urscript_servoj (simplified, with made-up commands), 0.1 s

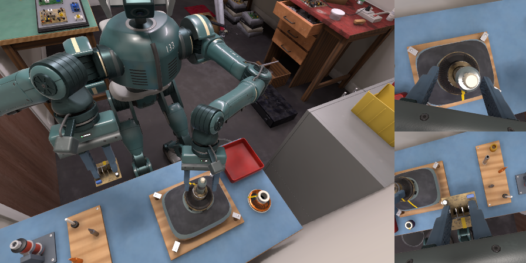R joints 117 53 -80 103 -83 105 55, 461 -255 333, 34 -2 -94, -7 -100 0, 27. L joints 93 9 -77 79 -106 85 40, 553 -52 199, 37 -20 -91, -48 -88 0, 66. Torso joints 262. Base. Camera 719 -207 763, -48 34 -81, 49 87 8
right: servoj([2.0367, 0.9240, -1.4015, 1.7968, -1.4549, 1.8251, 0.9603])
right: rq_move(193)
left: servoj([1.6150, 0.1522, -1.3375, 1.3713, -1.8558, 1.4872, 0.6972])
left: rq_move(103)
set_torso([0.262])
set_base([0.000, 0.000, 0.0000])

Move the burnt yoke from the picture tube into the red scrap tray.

right: rq_move(254)
left: servoj([1.5985, 0.1467, -1.3465, 1.3596, -1.8751, 1.4590, 0.6937])
